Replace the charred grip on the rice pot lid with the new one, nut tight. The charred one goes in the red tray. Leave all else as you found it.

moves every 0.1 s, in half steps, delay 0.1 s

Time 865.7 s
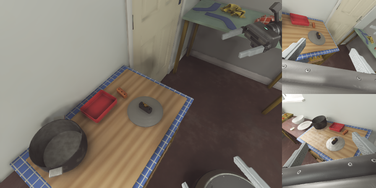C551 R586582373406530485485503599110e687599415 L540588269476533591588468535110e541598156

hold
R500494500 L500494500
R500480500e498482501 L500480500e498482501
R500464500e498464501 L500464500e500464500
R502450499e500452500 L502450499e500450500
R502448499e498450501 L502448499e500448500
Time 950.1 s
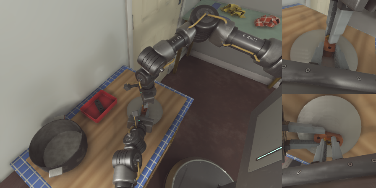C551 R510662361500600500486500599013e559570390 L509665357519534592598500479026e490636230

R500500500500616500500e498496496
R500500500500616500500e499498498
R500500500500616500500e500500500
R501500502500616500500e500500500
R501500502500616500500e500500500
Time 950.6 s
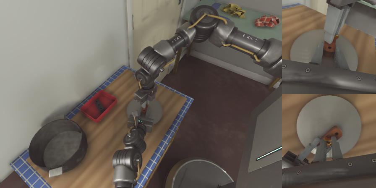C551 R510662361500600500581500558013e559571390 L509665357519534592598500479026e490636231

R501500502500618500500e500500500
R501500502500618500500e499498498
R501500502500616500500
R501500502500616500500e499498498
R501500502500616500500
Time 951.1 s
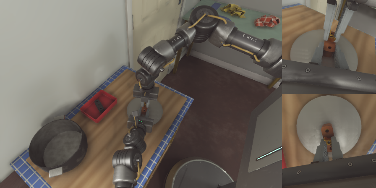C551 R510662361500600500596500472013e559571390 L509665357519534592598500479026e490636231

R500500500500618500500e498496496
R500500500500616500500
R500500500500616500500e498496496
R500500500500616500500
R500500500500616500500e499498498
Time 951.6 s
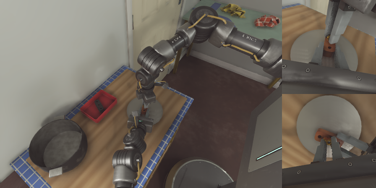C551 R510662361500600500519500402013e559572390 L509665357519534592598500479026e490636231

R500500500500618500500e500502500
R500500500500610500500
R500500500500574500500
hold
hold
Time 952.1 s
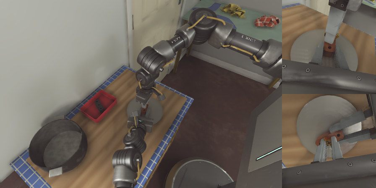C551 R510662361500600500449500414013e559574391 L509665357520534592598500479026e490636231

hold
R500500500500498500532
R500498500500496500500
R500498500500494500500
R500496500499486498500
R498498496499452498500e499484494
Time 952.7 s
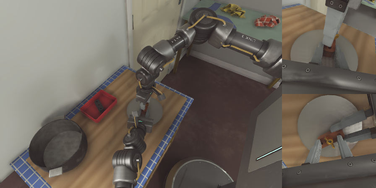C551 R510662361500600500452500413045e559573391 L509665357519534592598500479026e490636230

R499498498500416500500
R502498499500394500500
R500498500500388500500e499472489
R500496500500388500500
R498496501500388500500
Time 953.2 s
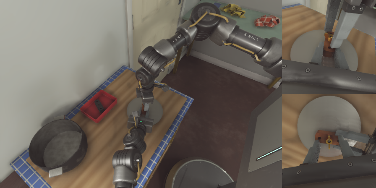C551 R510661361500600500534500406045e559567389 L509665357520533592598500479026e490636230

R501498502500388500500e500470485
R499500503500392500500
R500500500500390500500
R502500499500390500500
R500500500500388500500
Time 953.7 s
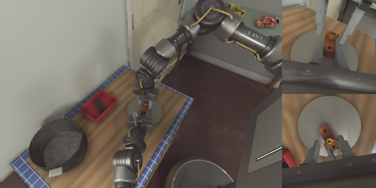C551 R510661361500600500596500473045e559560385 L509665357520533592598500479026e490637230

R501500502500390500500
R500500500500390500500e499492494
R500498500500390500500e499498498
R500500500500390500500e499506503
R498500501500394500500
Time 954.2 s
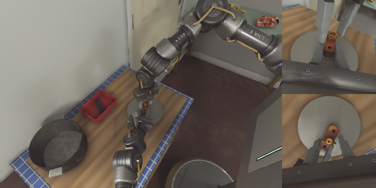C551 R510661361500600500584500555045e559558384 L509665357520533592598500479026e490637230

R500506500500426500500e497506499
R500508500500460500460
R500510500500484500460
R499506503500494500460
R498504501500498500470
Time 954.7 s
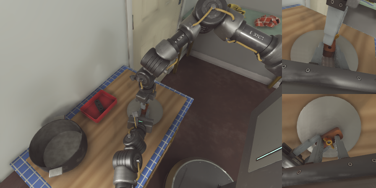C551 R510662361500600500550500587015e558559383 L509665357520533592598500479026e490637230

hold
R500500500500500500500
hold
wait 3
R499500503500544500500
R499500503500586500500
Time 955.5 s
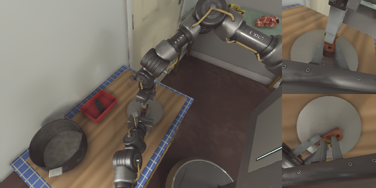C551 R510662361500600500551500586013e558560384 L509665357520533592598500479026e490636230

R499500503500612500500
R499500503500606500500
R499500503500574500500
R499500503500536500500
hold
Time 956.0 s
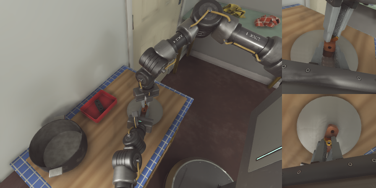C551 R510662361500600500596500529013e559565388 L509665357520533592598500478026e490636230

hold
R499500503500530500500
R499500503500556500500
R499500503500572500500e502512508
R499500503500570500500
